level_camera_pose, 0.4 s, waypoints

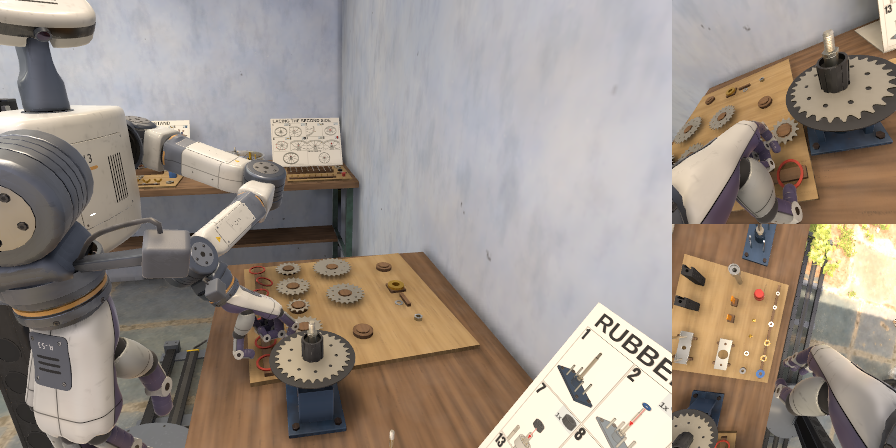R -165 286 292, 20 72 66, -18 69 -70, 30, tips 23 57 117, 21 102 126, 4 103 125, -12 104 121, -28 102 103. L -125 485 591, 10 98 -18, -88 0 -48, 29, tips 17 -17 107, 16 -78 108, 6 -44 74, -10 -40 66, -22 -39 59. Base. Camera 526, 0 36 93, 100 0 0
R459572323520572566482569430030t500500500i500500500m500500500r500500500l500500500 L469621398510598482412500452029t500500500i500500500m500500500r500500500l500500500 B500500500

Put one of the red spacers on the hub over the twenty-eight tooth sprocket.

Ri500501499 L469628398510598482412500452029
